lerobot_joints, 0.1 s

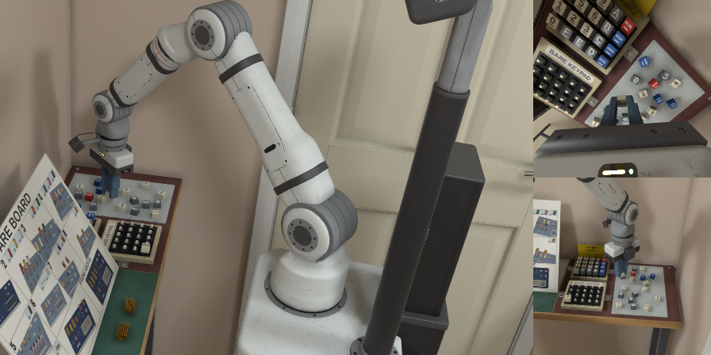R joints 29 39 101 0 40 -79, 542 -266 60, 0 0 -100, 77 -63 0, 17. Torso joints 535. Base. Camera 119 1109 977, 4 -86 -51, -98 -12 13
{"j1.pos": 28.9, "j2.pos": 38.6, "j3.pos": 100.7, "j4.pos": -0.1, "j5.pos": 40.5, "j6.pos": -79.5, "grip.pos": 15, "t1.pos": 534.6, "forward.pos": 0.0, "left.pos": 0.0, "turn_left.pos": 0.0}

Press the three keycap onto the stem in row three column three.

{"j1.pos": 26.9, "j2.pos": 33.0, "j3.pos": 112.1, "j4.pos": 0.0, "j5.pos": 34.7, "j6.pos": -96.6, "grip.pos": 0, "t1.pos": 534.6, "forward.pos": 0.2, "left.pos": 0.0, "turn_left.pos": 0.0}
